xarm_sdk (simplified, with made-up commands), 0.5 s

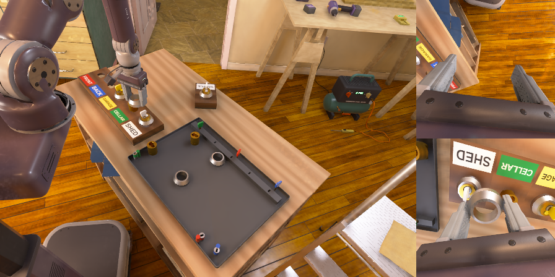R 379 -325 929, -1 0 -100, 52 85 -1, 57. L 346 59 1100, 0 0 -100, 0 100 0, 94. Base. Camera -358 -466 1555, 64 -13 -76, -11 -99 7
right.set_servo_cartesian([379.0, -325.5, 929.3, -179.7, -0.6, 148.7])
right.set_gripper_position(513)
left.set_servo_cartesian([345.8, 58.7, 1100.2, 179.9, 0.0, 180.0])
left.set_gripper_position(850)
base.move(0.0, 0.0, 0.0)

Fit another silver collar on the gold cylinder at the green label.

right.set_servo_cartesian([429.7, -298.2, 894.7, -180.1, -0.1, 147.3])
right.set_gripper_position(410)
left.set_servo_cartesian([346.0, 59.1, 1100.0, 180.0, 0.0, 180.0])
